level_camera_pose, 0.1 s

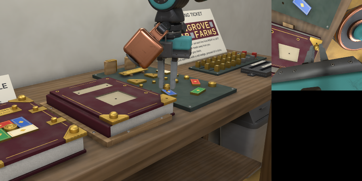R 79 238 746, 0 100 0, 96 0 -28, 18. Base. Camera 315, 0 32 95, 100 1 0
R520560437500600500596500472018 B500500500

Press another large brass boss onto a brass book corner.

R520563437500600500596500472000
